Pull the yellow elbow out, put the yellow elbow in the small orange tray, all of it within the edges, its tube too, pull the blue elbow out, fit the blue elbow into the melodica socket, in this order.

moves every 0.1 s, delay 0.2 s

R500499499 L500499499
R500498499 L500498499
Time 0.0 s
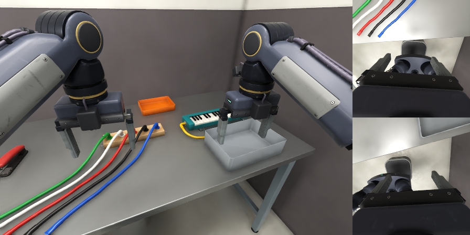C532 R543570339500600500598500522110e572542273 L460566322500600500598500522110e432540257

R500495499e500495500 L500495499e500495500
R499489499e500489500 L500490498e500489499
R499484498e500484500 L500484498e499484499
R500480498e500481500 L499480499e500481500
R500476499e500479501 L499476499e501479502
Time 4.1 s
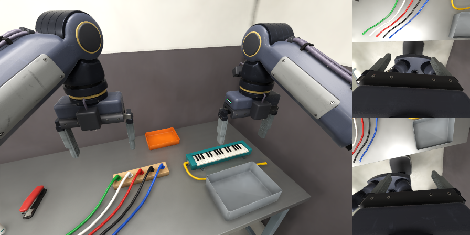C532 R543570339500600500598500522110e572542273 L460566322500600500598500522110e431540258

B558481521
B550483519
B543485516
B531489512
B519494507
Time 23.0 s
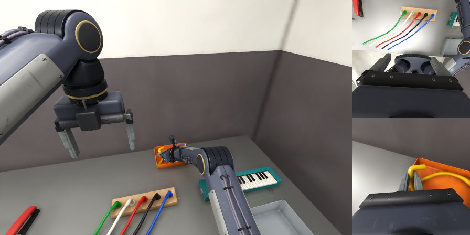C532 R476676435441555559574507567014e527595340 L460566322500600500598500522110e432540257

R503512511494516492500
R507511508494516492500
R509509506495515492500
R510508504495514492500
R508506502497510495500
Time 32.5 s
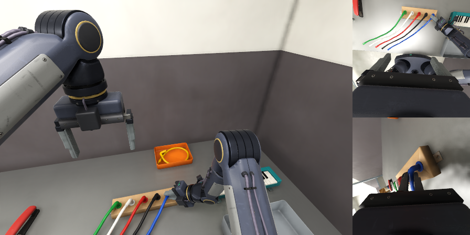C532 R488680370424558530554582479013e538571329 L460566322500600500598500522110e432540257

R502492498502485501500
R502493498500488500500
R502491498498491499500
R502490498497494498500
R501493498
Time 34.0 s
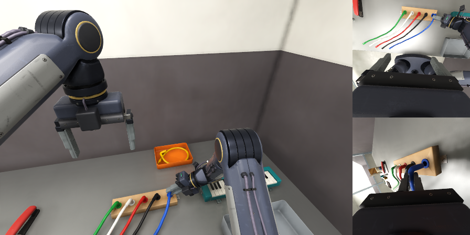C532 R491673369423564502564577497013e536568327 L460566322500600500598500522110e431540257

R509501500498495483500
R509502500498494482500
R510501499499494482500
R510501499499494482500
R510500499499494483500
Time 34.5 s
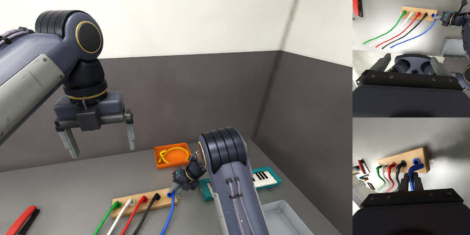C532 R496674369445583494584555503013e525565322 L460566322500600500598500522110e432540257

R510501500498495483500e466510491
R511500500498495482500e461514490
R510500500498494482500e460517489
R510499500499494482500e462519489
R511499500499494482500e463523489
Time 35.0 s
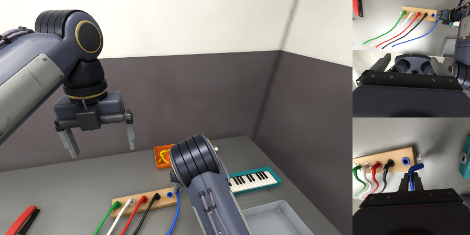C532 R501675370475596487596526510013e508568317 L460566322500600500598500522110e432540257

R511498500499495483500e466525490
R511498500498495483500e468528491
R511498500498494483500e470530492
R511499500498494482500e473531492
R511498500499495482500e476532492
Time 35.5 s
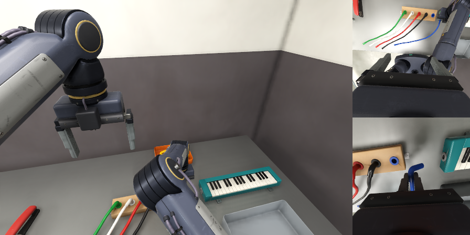C532 R507674370508598484598495520013e490580311 L460566322500600500598500522110e432540257

R511498501499495483500e478534492
R510497501498494483500e481535493
R510497501498494483500e483537494
R511499501498495483500e486537494
R511502501499495485500e488537495
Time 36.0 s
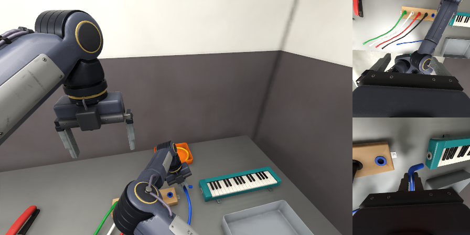C532 R512673371540590483589466530013e478597307 L460566322500600500598500522110e432540257

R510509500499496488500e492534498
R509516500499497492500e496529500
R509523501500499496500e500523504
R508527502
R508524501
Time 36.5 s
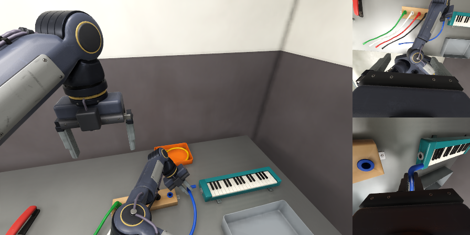C532 R517677372561578485576447538013e472614304 L460566322500600500598500522110e432540257

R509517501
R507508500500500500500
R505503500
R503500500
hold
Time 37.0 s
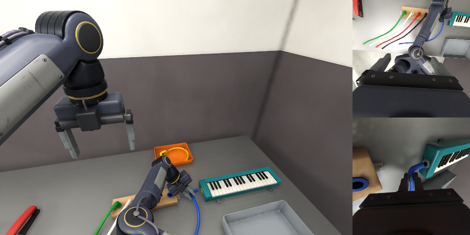C532 R521687373562577485575446538013e473621306 L460566322500600500598500522110e432540257

hold
hold
hold
R501499499498501499500
R502499499496502498500
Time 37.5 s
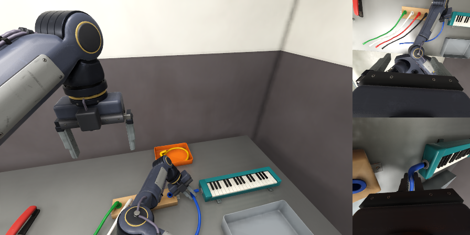C532 R521687373562577485575446538013e473621307 L460566322500600500598500522110e432540257

R503500499493504496500
R504500499492506494500
R503500499492505495500
R502500499495504497500
R501499498497502498500
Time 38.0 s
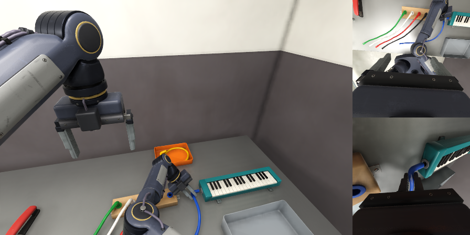C532 R522687373566571475574445538013e477624312 L460566322500600500598500522110e432540257

hold
hold
R501500499
hold
hold
hold
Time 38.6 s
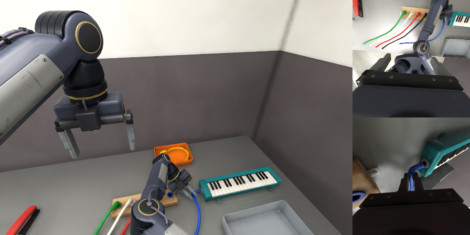C532 R522687373567568469574445539013e480626315 L460566322500600500598500522110e432540257

hold
hold
R501500499
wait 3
R502499500501500502500
R502499500502500503500
R503499500502500502500
R504498500
R505498500
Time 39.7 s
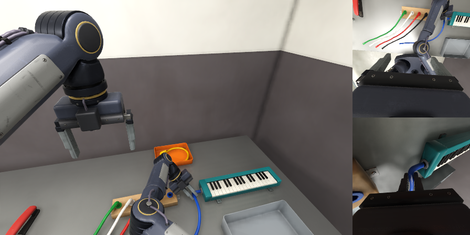C532 R523688373565570470575446538013e479625315 L460566322500600500598500522110e432540257

R505499500
hold
R503500500
R502501500
R503501500
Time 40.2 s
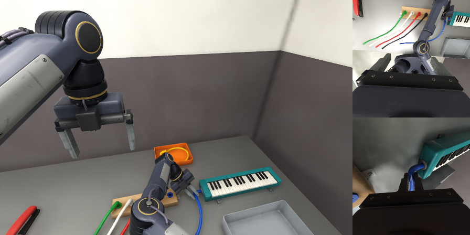C532 R525687373565570471575446538013e479624315 L460566322500600500598500522110e432540257

R504501500
R506500501
R506500501
hold
R503500500
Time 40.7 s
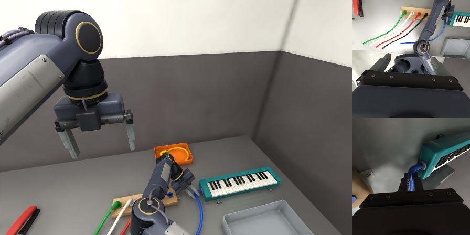C532 R526688374565570471575446538013e480625316 L460566322500600500598500522110e432540257

hold
hold
R506500500502500500500
R509500501505500500500
R512500502508501500500
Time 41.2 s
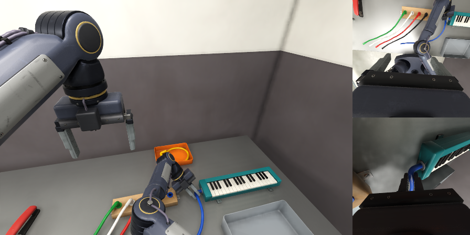C532 R526688374565570471575446538013e480625316 L460566322500600500598500522110e432540257

R514501503511501500500
R515502503514502500500
R513502503517501501500
R514502503518501501500
R514502504516502500500
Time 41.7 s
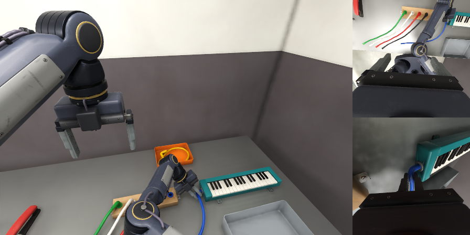C532 R529689374562576482578443528013e477623312 L460566322500600500598500522110e433540257

R514500503511502499500
hold
hold
hold
R515499503
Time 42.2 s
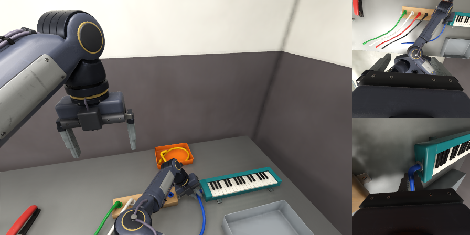C532 R529690374558581495580443518014e473622305 L461566322500600500598500522110e433540258

hold
R514499503
R509499502502501497500
R503499501501499499500
R500499500
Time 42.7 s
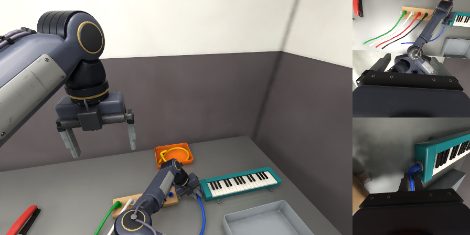C532 R529690375558581495580443518014e473622305 L461566322500600500598500522110e433540258

R498499499
hold
hold
hold
hold
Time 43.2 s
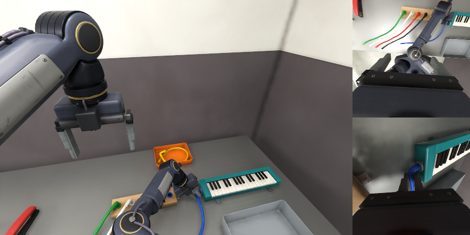C532 R527690374559581496580442518013e471622303 L460566322500600500598500522110e432540257

R498499499
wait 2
R500499500500499500510
R501499500
R502499500
hold
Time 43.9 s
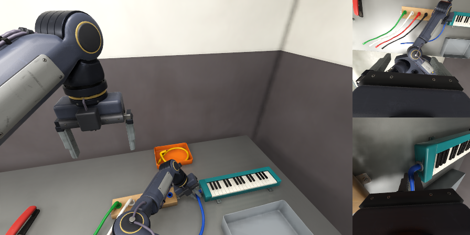C532 R527690374559580496580442518013e471622303 L460566322500600500598500522110e432540257

hold
hold
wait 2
R498496499
R494491499
R488482500
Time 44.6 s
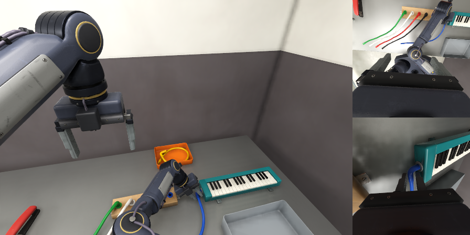C532 R528690374559580497579442519023e471622304 L460566322500600500598500522110e432540257

R485475500
R484465501
R487457500
R490452500
R492453499e500486497
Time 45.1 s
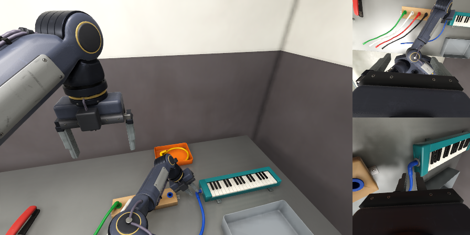C532 R522679375559580497579442519023e470617301 L460566322500600500598500522110e432540257

R495463499e500491497
R497476499e501493500
R499488500e501496500
hold
hold
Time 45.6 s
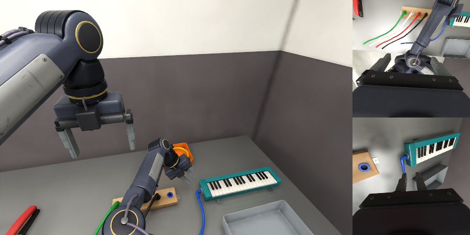C532 R518659375559580497579442519023e470609299 L460566322500600500598500522110e432540257

hold
hold
R501499499
hold
hold
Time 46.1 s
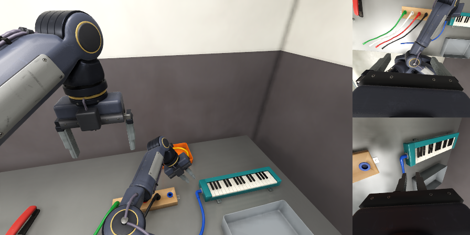C532 R517658375559580497579442519023e470609299 L460566322500600500598500522110e432540257

hold
hold
hold
hold
hold
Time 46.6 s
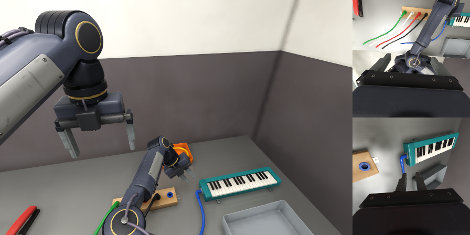C532 R517658375559580497579442519023e470609299 L460566322500600500598500522110e432540257

done
